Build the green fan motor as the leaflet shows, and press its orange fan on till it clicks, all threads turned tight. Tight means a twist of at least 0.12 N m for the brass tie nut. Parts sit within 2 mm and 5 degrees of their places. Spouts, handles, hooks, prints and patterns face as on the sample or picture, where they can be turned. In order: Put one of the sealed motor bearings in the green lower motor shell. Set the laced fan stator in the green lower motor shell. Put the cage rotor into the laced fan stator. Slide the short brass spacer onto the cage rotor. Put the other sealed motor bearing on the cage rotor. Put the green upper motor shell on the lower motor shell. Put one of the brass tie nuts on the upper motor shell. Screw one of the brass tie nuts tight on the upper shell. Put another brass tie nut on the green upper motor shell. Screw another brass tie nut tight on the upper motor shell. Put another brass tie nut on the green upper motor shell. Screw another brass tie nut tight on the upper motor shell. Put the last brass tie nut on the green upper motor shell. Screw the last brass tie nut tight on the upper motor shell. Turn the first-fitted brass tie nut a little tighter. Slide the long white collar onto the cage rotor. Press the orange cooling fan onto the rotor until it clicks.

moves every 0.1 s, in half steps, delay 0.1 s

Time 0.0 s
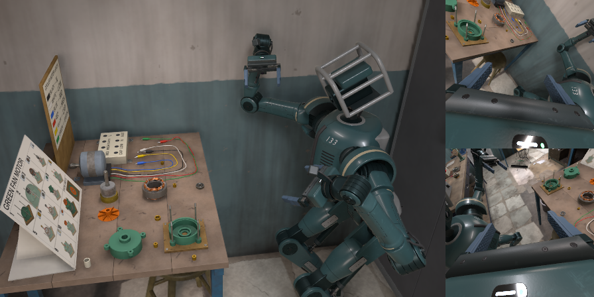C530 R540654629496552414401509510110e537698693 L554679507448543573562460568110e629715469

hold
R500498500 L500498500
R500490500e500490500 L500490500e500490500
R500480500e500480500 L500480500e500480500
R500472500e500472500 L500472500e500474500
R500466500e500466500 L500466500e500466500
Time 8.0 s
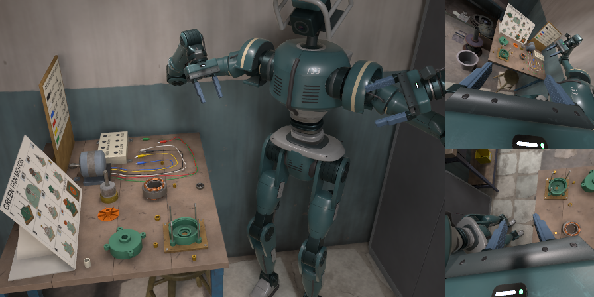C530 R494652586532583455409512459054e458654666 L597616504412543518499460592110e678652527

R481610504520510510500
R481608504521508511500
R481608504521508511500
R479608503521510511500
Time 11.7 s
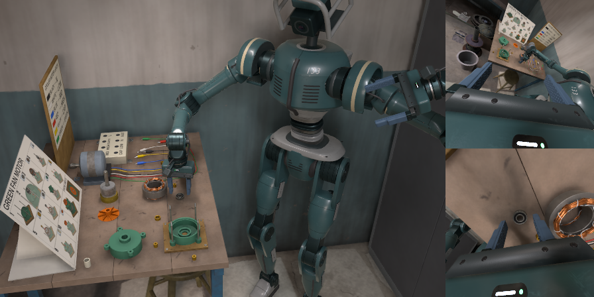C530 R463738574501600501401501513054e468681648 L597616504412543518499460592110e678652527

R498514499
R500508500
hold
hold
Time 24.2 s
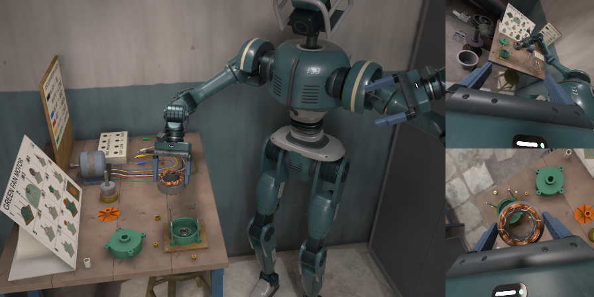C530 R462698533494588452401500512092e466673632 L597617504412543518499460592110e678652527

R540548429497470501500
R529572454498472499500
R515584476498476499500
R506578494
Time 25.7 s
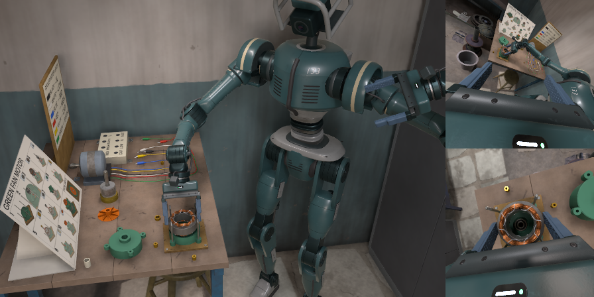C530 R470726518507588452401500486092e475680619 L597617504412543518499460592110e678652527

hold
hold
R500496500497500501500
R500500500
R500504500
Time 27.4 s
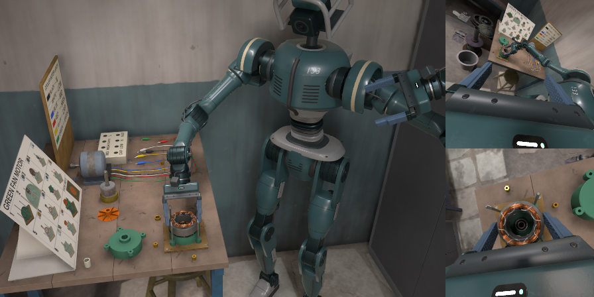C530 R470727519507587451401500486092e476681619 L597616504412543518499460592110e678652527

hold
R497492498500500500500
R497486498
hold
R497486498
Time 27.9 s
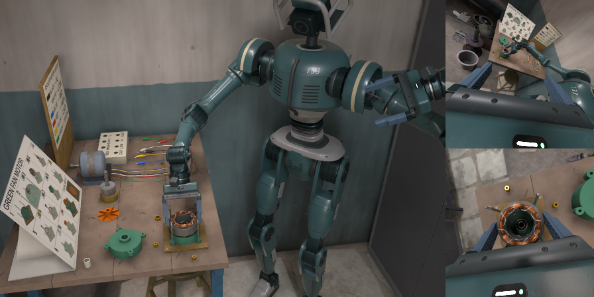C530 R470727518508587452401501486092e476681619 L597617503412543518499460592110e678652527

hold
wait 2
R499488502495502504500
R499492502
R499496502
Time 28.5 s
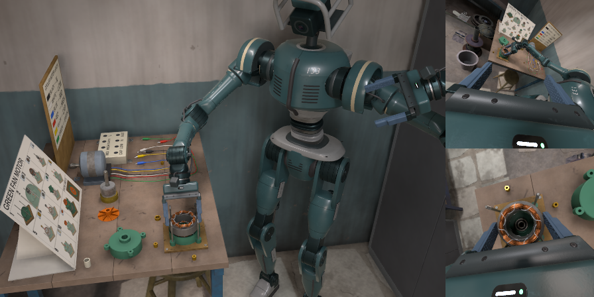C530 R470727519507587451401500486092e476681619 L597617504412543518499460592110e678652527

R499502502499500502500
R499504502
hold
hold
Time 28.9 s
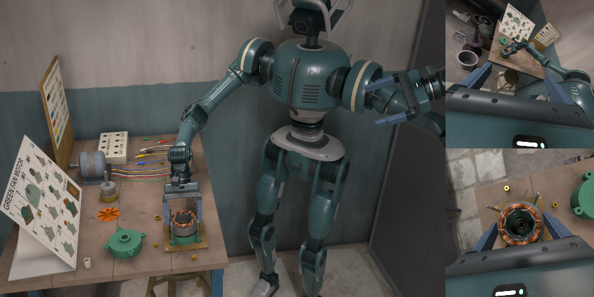C530 R471727519506586450401499486092e476681620 L597616504412543518499460592110e678652527

R499494502
R499486502
hold
R502488501
hold
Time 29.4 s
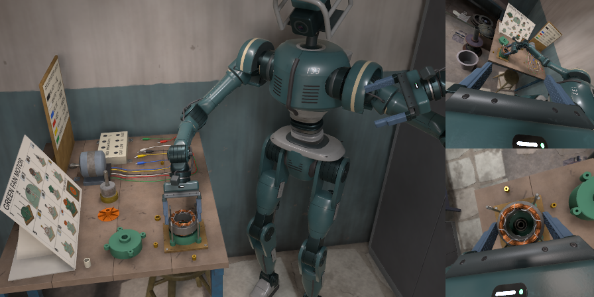C530 R470726519506587450401499486092e476681620 L597617504412543518499460592110e678652527

hold
hold
R502500501
R503504502501500498500
R505506503
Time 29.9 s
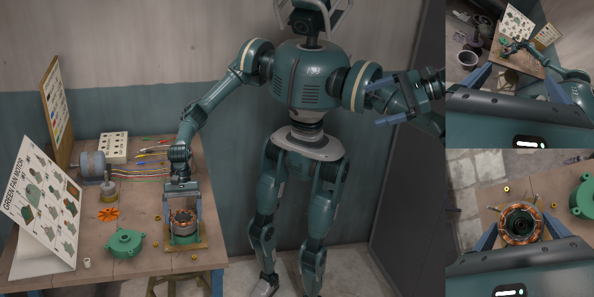C530 R470726519506587450401499486092e476681620 L597617504412543518499460592110e678652527

R503504502
R501508503
R501510503
R502510501
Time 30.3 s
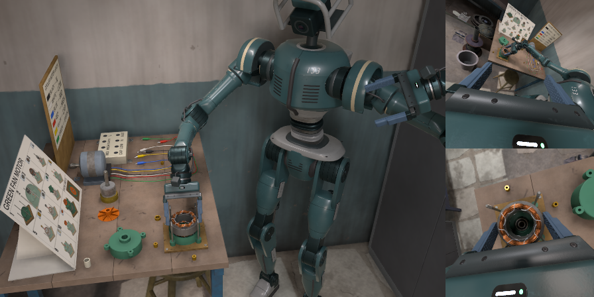C530 R471727519506587451401499486092e476682620 L597616504412543518499460592110e678652527

R500508500
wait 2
R500496500
R500488500
R500484500
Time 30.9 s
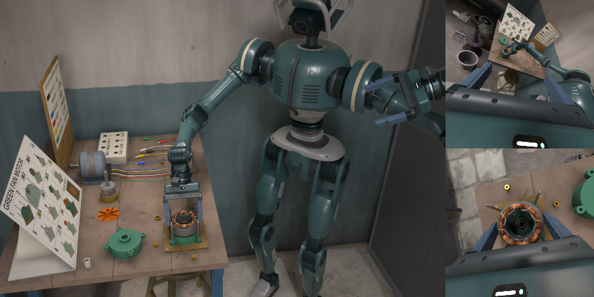C530 R471728519506587451401499486092e476682620 L597617504412543518499460592110e678652527

hold
hold
R500486500498500499500
hold
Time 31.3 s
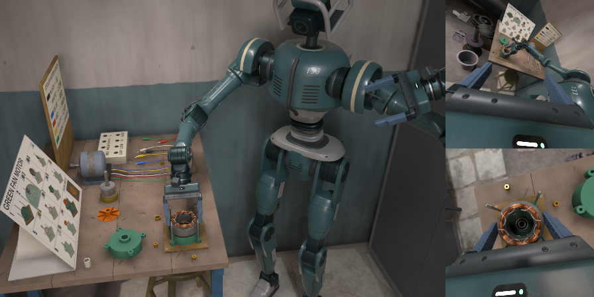C530 R471727519506587452401500486092e476681620 L597617503412543518499460591110e678652527

R500488500
R500494500
R500498500
hold
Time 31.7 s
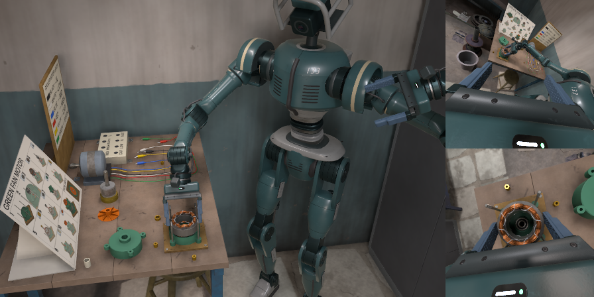C530 R471727519507587452401500486092e476681619 L597616504412543518499460592110e678652527

hold
R500492500
R500486500
R500484500 L502500501
hold
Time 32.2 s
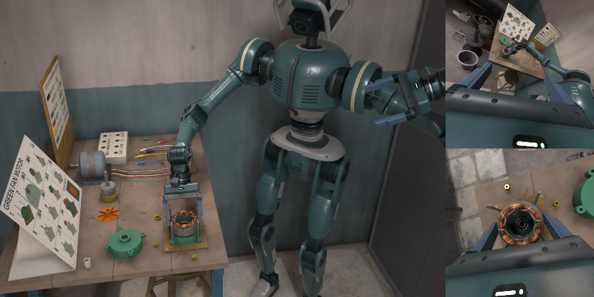C530 R471727519507588452401501486092e476681619 L597617503412543518499460591110e678652527

hold
hold
hold
R501492503
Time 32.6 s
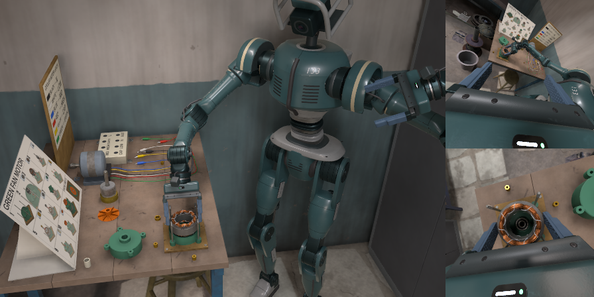C530 R471726519507587452401500486092e476681619 L597617504412543518499460592110e678652527

hold
R501506506500500500500
R501506503
R501506503
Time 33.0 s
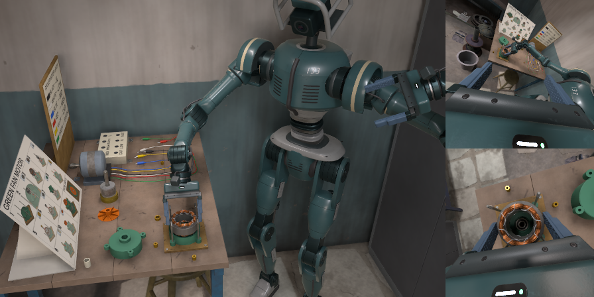C530 R471727519507587451401500486092e476681620 L597617504412543518499460592110e678652527

R502502501
hold
hold
R501494503499500502510
